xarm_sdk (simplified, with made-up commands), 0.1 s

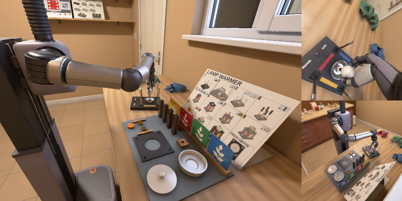R 523 42 106, -12 -37 -92, 53 76 -37, 31, tips 13 17 105, 20 61 105, 5 61 105, -8 36 47. Base. Camera 232 -715 458, 33 82 -47, 93 -36 2
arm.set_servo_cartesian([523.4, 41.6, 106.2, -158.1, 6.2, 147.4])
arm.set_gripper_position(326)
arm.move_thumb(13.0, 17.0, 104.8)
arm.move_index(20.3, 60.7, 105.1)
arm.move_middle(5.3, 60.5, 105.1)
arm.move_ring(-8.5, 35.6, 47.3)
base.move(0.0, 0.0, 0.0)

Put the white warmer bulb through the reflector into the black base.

arm.set_servo_cartesian([525.7, 41.3, 102.4, -157.6, 5.7, 147.5])
arm.set_gripper_position(167)
arm.move_thumb(14.4, 31.4, 102.2)
arm.move_index(19.2, 52.3, 103.3)
arm.move_middle(5.1, 53.1, 103.1)
arm.move_ring(-8.4, 35.6, 47.3)
base.move(-0.1, 0.1, 0.0)
